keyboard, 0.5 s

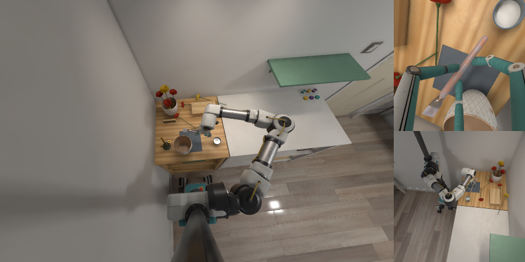R 36 911 408, -8 97 23, -11 22 -97, 30, tips 0 -5 198, 25 15 199, -26 14 200. Base. Camera 1847, 0 91 42, 100 0 0

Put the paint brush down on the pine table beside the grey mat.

> d17 f45 s31 k8 e38 j2 x2
